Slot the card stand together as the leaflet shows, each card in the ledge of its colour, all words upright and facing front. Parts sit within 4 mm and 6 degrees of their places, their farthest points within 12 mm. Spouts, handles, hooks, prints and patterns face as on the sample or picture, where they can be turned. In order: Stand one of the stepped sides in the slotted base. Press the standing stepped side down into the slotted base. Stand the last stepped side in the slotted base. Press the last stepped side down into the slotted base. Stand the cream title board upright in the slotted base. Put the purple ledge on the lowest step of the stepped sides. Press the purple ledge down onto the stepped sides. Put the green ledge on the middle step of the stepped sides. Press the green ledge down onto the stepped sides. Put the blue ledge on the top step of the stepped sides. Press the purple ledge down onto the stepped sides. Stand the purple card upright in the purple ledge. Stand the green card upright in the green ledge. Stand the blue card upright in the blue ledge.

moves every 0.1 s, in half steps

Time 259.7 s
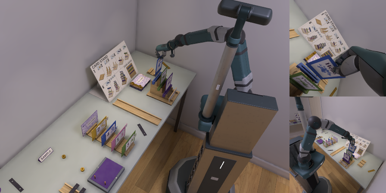C544 R538745601505597524412492548000t516541624i522553625m505554625e619654523

R501542506
R502538502
R500520500
R500508498
hold
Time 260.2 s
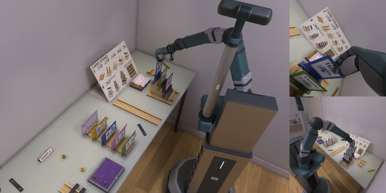C544 R538752601505597524412492548000t516541624i522553625m505554625e616656525

hold
hold
R498504498
R497510495
R497510495
Rt502508497i499493497
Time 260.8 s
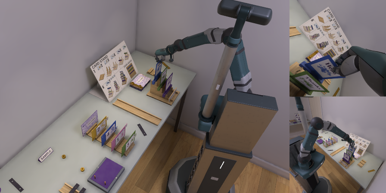C544 R537753600505597524412493548000t516541624i522553625m505554625e616656525

R500500500502500500500
hold
hold
R500498500500500500500
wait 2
R502500502
R503502505498502500500
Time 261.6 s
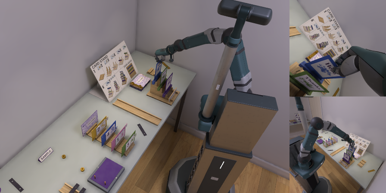C544 R537753601504597525412492547000t516540624i521553625m505554625e616656525

R502506502
R500508500
R500506500
hold
R503502505
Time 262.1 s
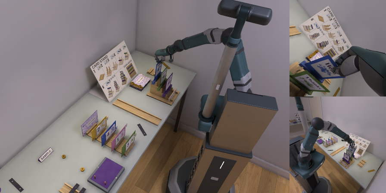C544 R538754601505597524413493548000t516540624i521553625m505554625e615657526

R505502507502500500500
hold
hold
R500504498
R498506498
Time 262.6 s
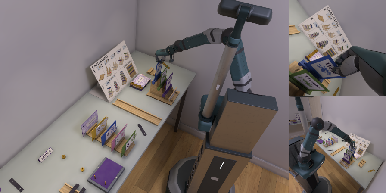C544 R538755602505597525413492548000t516540624i521553625m505554625e615657526

hold
R498502500
hold
hold
R500502500
R500506500498500500500
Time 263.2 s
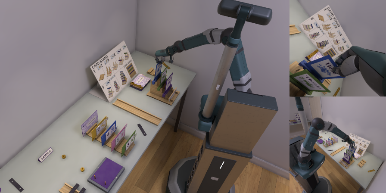C544 R538756602505597524413492548000t516540624i521553625m505554625e615657527

R500506500
R498504500
R495506493500498500500
R494506487500496500500
R496506489
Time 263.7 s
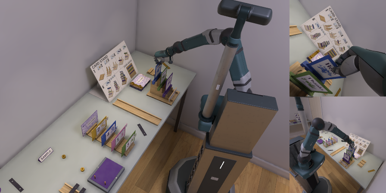C544 R537757600505597524412493547000t516540624i521553625m505554625e614658527

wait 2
Rt501507498i499495498m500498499
Rt500502500i500498500m500499500
Rt500499500i500501500m500501500
Rt500497500i500503500m500503500
Rt500495500i500505500m500505500
Rt500492500i500509500m500507500
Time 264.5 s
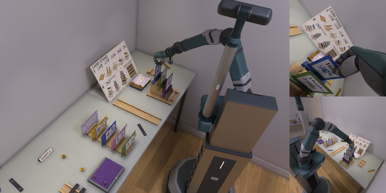C544 R537758600505597524412493547006t515536624i521557625m505558625e614658527

Rt500494500i500506500
hold
hold
hold
hold
R500456500t500496500i500504500m500505500
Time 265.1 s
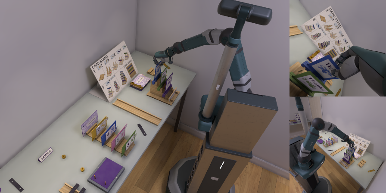C544 R537757600505597524412493547016t515531624i521562625m504562625e614658527

R500420500
R500430498i500504500
hold
R500498502
hold
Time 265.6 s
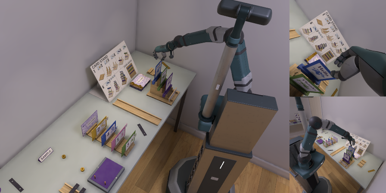C544 R536746600505597524412493547024t515528624i521566625m504567625e618655523

hold
hold
hold
hold
hold
